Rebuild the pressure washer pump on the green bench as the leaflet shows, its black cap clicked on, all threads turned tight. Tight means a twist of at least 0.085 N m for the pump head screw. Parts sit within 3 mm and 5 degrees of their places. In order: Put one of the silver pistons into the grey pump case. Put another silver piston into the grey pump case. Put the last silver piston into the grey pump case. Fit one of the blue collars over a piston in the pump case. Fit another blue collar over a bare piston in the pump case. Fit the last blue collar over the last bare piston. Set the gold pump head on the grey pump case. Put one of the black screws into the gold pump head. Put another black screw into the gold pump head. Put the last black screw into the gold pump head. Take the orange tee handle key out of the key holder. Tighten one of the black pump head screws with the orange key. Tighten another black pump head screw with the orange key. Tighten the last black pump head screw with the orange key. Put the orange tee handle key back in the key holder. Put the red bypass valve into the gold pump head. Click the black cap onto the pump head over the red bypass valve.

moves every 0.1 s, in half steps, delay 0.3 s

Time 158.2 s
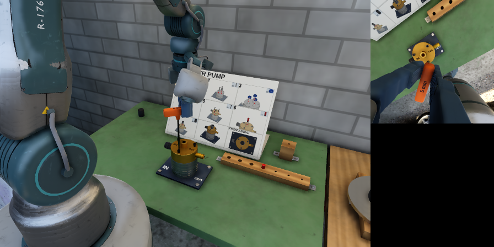C531 R495585407500600500523500403018e452458348

R497504497
R498504499
R498504499500502500500
R497504497500506500500
R497504492500520500500
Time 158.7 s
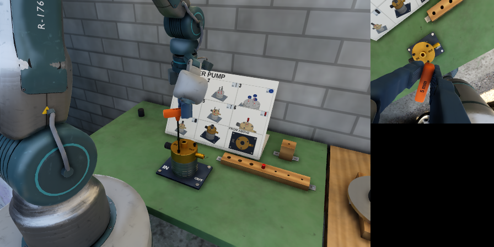C531 R494585407500600500523500403018e452458349

R495500487500540500500
R491498481500572500500
R486500477500598500500
R480500476499612502500
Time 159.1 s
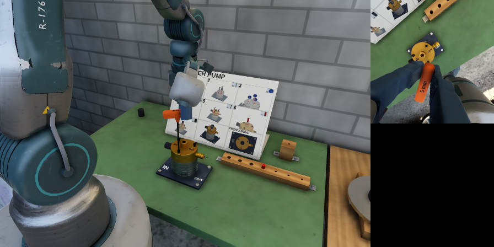C531 R494586406500600500514500401018e452458349

R476500479498616504500
R473500487498618504500
R471500492500618504500
R470500498500616504500
